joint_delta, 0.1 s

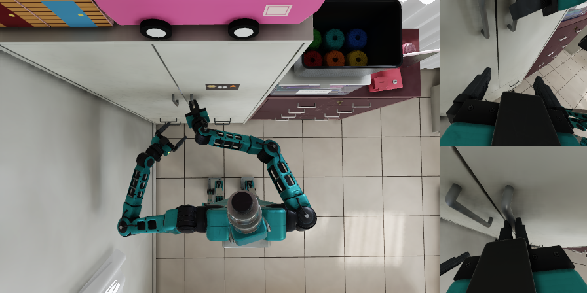R joints 68 -18 -72 69 15 -78 61, 536 216 1059, 75 24 -62, 31 -95 0, 12. L joints -31 61 22 121 96 -40 -39, 415 306 999, 65 -57 -50, -66 -75 0, 94. Torso joints 260. Camera 303 100 2290, 3 0 -100, -1 -100 0

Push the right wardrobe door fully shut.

R500500500500500500500522
